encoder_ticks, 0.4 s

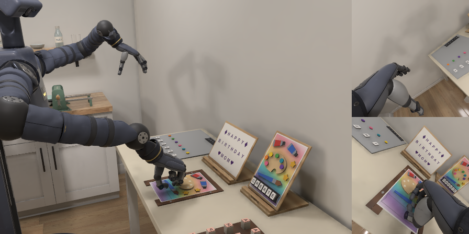R joints 38 86 -59 103 73 -34 14, 487 -451 6, 0 0 -100, 99 17 0, 6, tips 17 31 107, 18 59 108, 6 45 62, -10 43 56, -22 41 51. L joints 98 49 -71 120 72 -96 67, 499 168 280, 0 0 -100, -100 0 0, 96, tips 15 12 123, 21 -106 124, 4 -106 125, -13 -107 122, -28 -104 102. Torso joints 633. Camera 254 -1282 495, 28 91 -29, 95 -30 -4
2481,3027,1376,3225,2876,1660,2207,6,17,31,107,18,59,108,6,45,62,-10,43,56,-22,41,51,3160,2601,1240,3411,2864,955,2811,96,15,12,123,21,-106,124,4,-106,125,-13,-107,122,-28,-104,102,633

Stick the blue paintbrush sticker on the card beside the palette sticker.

2466,3048,1367,3230,2887,1688,2199,14,18,26,106,18,67,108,6,44,72,-10,41,62,-21,39,56,3160,2601,1240,3411,2864,955,2811,96,15,12,123,21,-106,124,4,-106,125,-13,-107,122,-28,-104,102,633
